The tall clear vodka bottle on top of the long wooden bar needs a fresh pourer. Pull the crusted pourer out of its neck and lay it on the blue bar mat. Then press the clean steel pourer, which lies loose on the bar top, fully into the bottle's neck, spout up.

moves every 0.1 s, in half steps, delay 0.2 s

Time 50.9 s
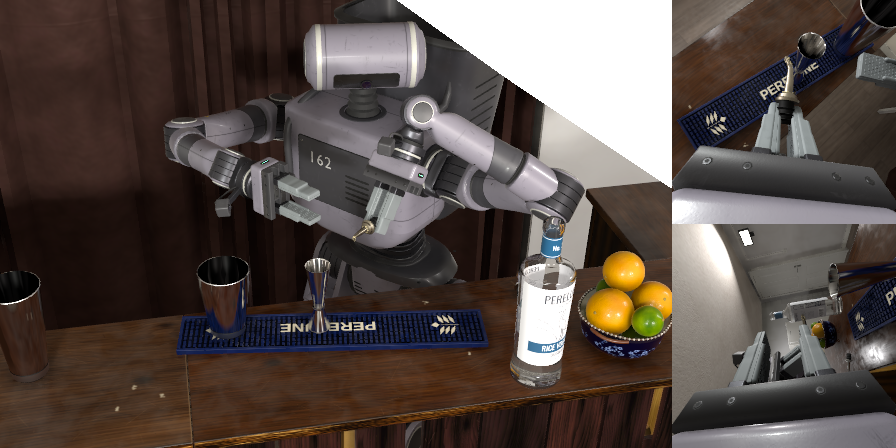C532 R488712608575500434500600500038e419730708 L516725607463582455423501564015e595717624

R439456509498492502500 L583566490502474500500
R454466506498494500500 L577568486502474498500
R470476505500496500500 L565570481500478498500
R484488503 L541568478500484498500
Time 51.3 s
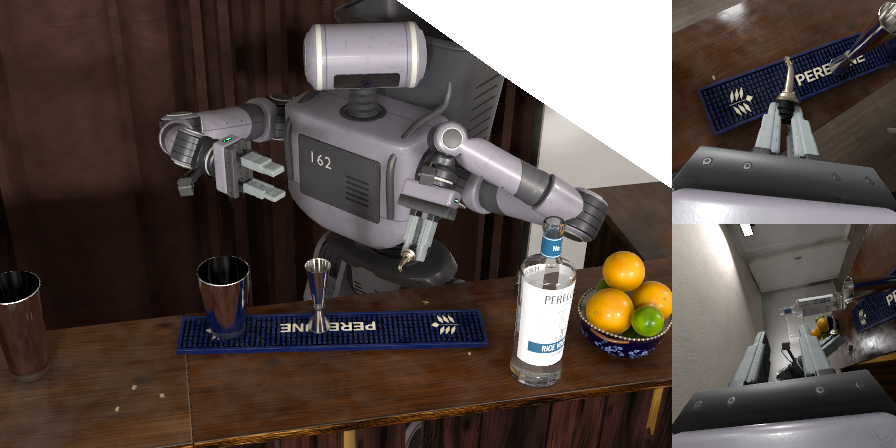C532 R474702610579500438499600499038e416727710 L534739605472582449412500548015e609730628

L515566473500492500500
L499558472
R498500498 L495542480
L494522490
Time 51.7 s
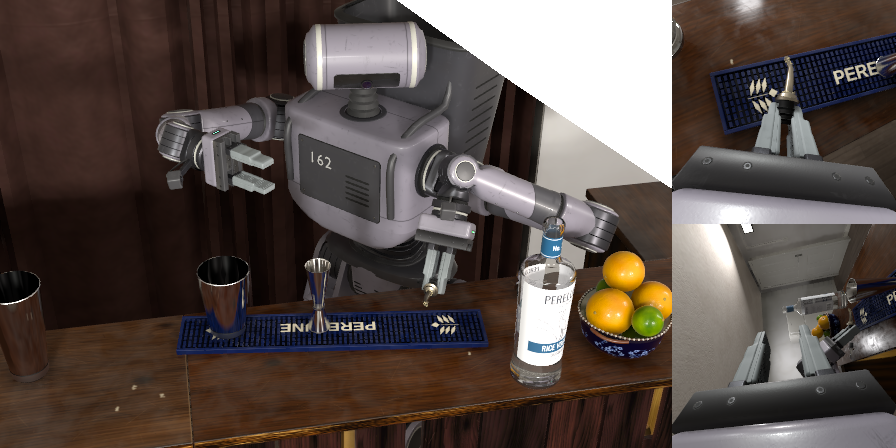C532 R471700610579500439499600499038e417726710 L541753599478582447408500539015e617740634

L496508496
hold
hold
hold
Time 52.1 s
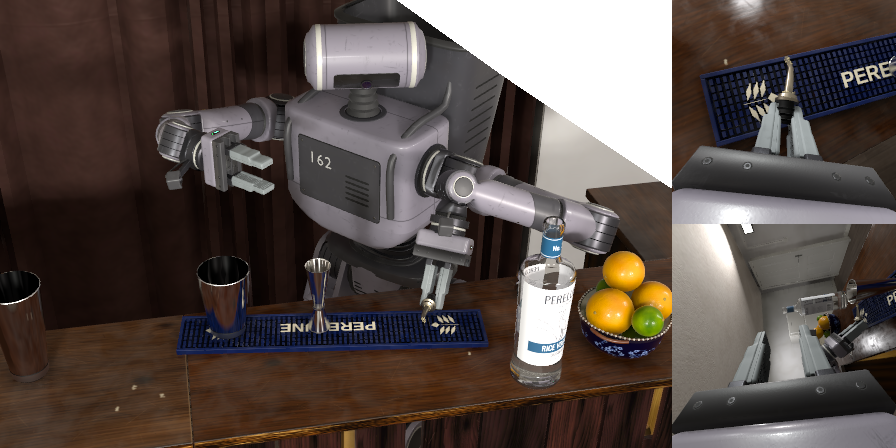C532 R471700610579500439499600499038e417726710 L540758597478582447408500539015e618741635

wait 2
L498498500
hold
L500500500500498500500
hold
L500500502
L500502502
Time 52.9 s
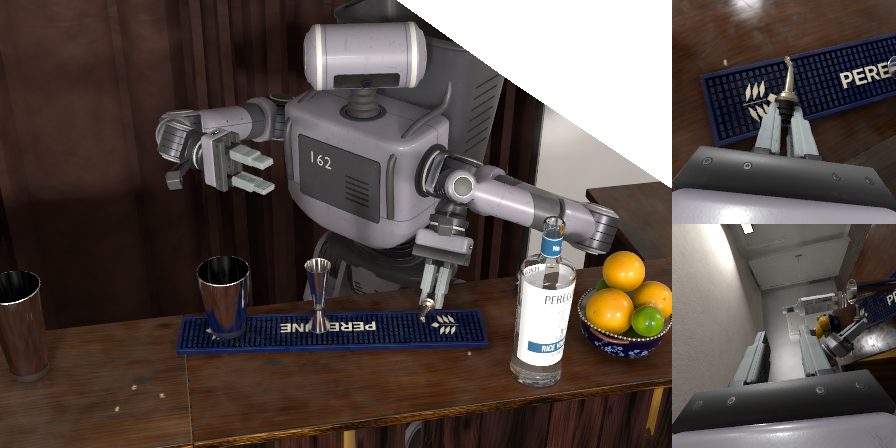C532 R471700610579500439499600499038e417726710 L540757597478582447408500539014e618741635

L500506500
L500510500
L500510500
L500510500
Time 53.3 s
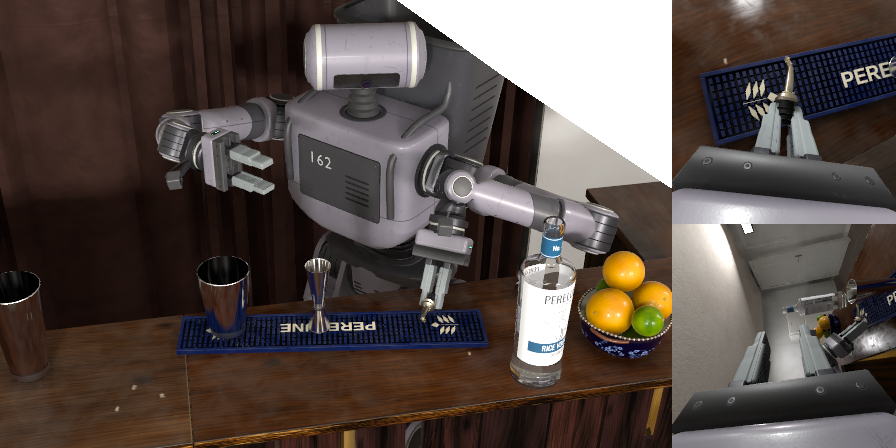C532 R471700610579500439499600499038e417726710 L540758597478582447408500539014e618741635

L500512500
L500512500
L500510500
L500500500
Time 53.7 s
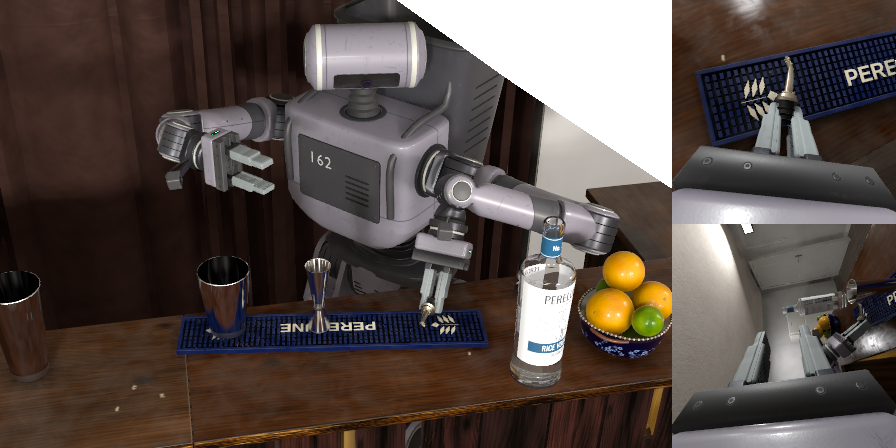C532 R471700610579500439499600499038e417726710 L540760597478582447408500539014e618742635

hold
hold
hold
hold
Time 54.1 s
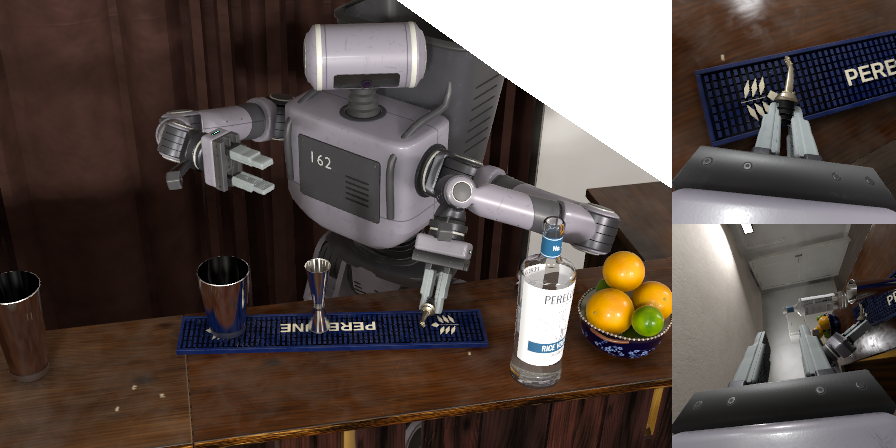C532 R471700610579500439499600499038e417726710 L540760597478582447408500539014e618742635

hold
L500500500500500500511
hold
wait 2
L502496502
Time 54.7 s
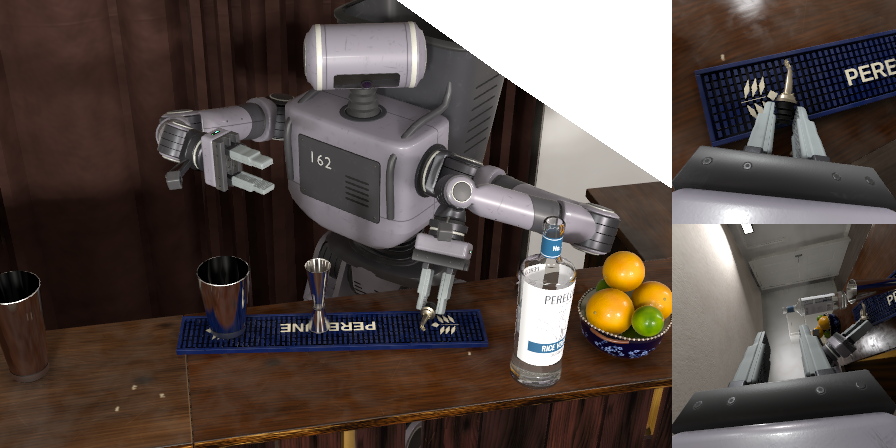C532 R471700610579500439499600499038e417726710 L540760597478582447408500539025e618742635

L504486506
L509470516502498500503
L521454529502496500500
L542452540504492498504
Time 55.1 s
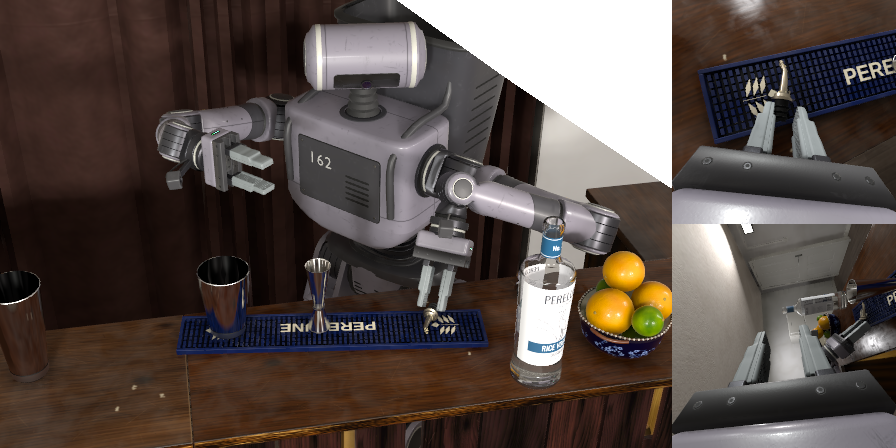C532 R471700610579500439499600499038e417726710 L540758599478582447408500539028e618742635

L570470547510486496500
L578488546514484497503
L564498533512486497500
L547500524508488496500
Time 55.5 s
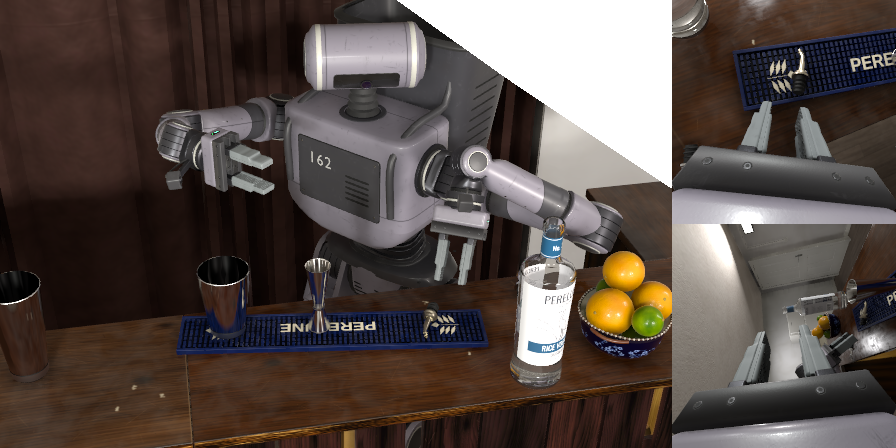C532 R471700610579500439499600499038e417726710 L551750607483585450405499532035e620742638

L541502520506490498500
L541502520508492498504e521510527
L549500524508490498500e528498543
L561500531510486496500e537490562
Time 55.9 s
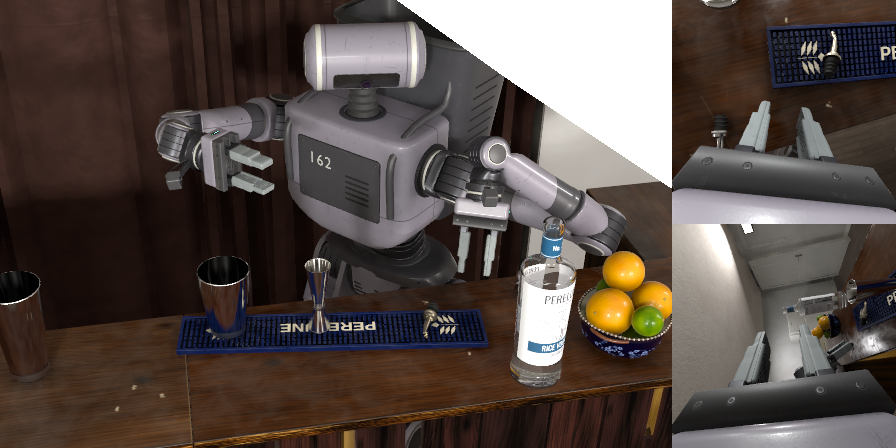C532 R471700610579500439499600499038e417726710 L562750613487588454403499524039e624747643

L570500538512484497500e540488578
L572498538512484497500e536486584
L568498535510484496503e530488584
L553500529508488496500e521490567
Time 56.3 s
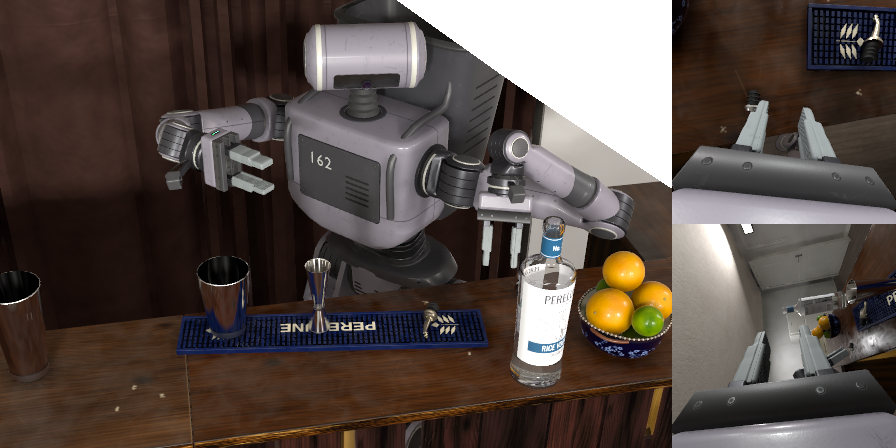C532 R471700610579500439499600499038e417726710 L573751619493591459401499515039e631746656

L535500520506492498500e512492545
L518500509e505494522
L506500502502498500500
hold
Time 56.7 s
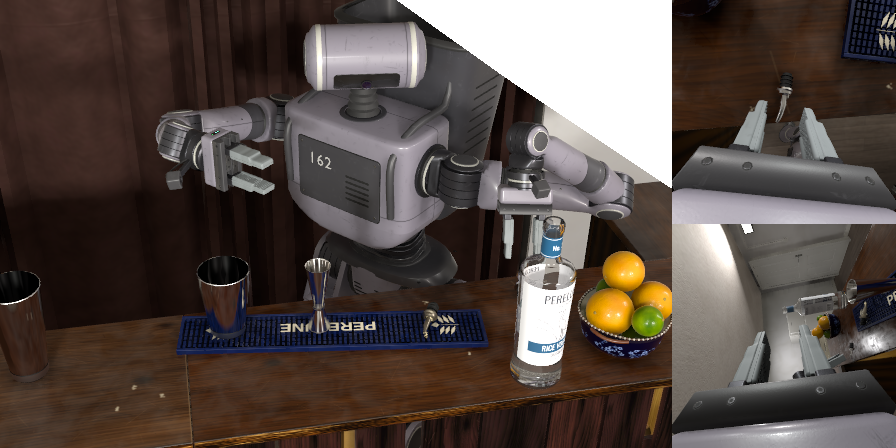C532 R471700610579500439499600499038e417726710 L585750625498593465400500506042e636744670

hold
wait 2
L500502498
hold
hold
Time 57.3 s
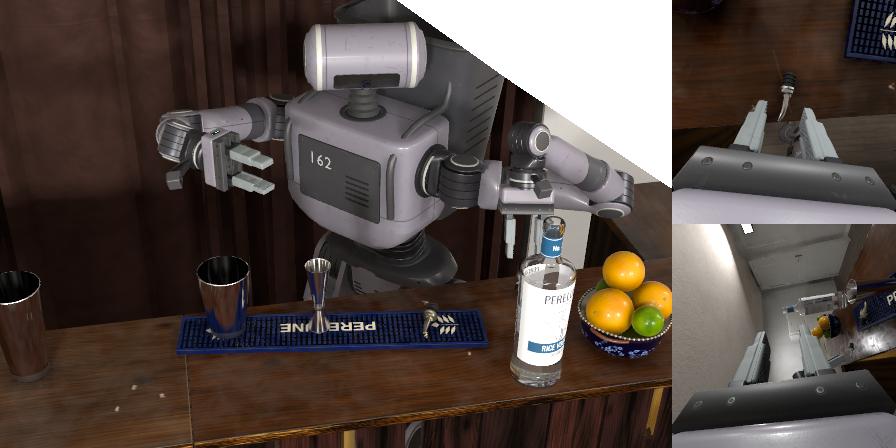C532 R471700610579500439499600499038e417726710 L585750625498594465400500505042e636744671

hold
L498510498500500500496
L498522496500500500487e505498522
L498536494e506494538
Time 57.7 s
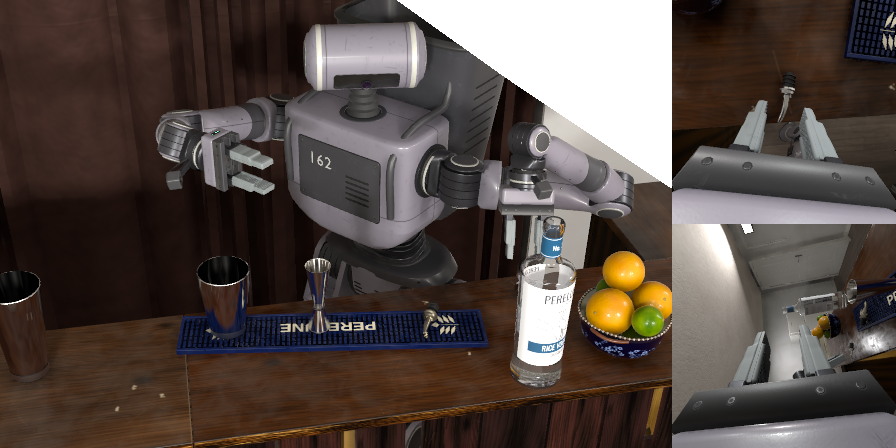C532 R471700610579500439499600499038e417726710 L585751625498594465400500506042e636744671

L496542494500498500483e506486544
L496538494e504484538
L498526496e501490524
L500514498e501494516
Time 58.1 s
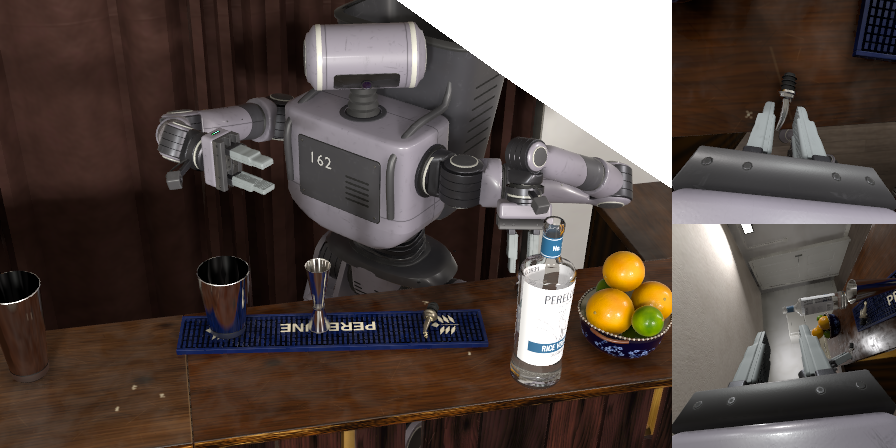C532 R471700610579500439499600499038e417726710 L584758624499594465400500505025e637742678

Le500500504
hold
L500500500500500500475
hold
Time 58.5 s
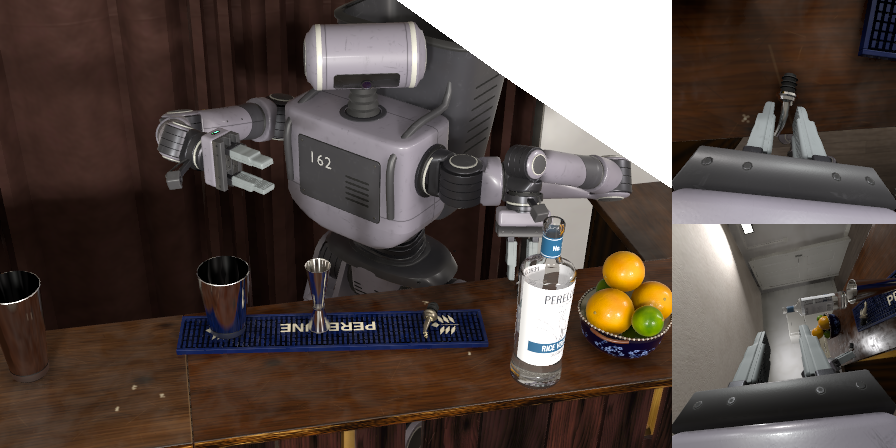C532 R471700610579500439499600499038e417726710 L584761623498594465400500505025e637741681

hold
hold
hold
hold
